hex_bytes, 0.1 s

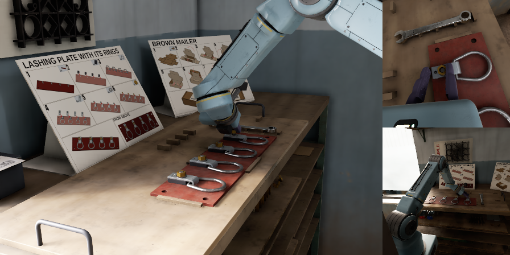R 118 314 1132, 37 62 69, 89 -1 -46, 32. Base. Camera 1187, 0 26 96, 100 2 0

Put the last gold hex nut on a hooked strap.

7FF80B7FF8008008008E1800800800
